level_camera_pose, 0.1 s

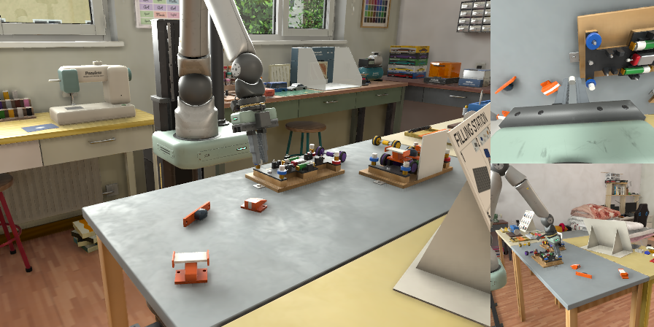R 38 289 931, 15 96 -22, 82 0 58, 13. Camera 373, 0 31 95, 100 0 0
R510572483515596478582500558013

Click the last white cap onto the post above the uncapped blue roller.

R509571495515597479581500559000
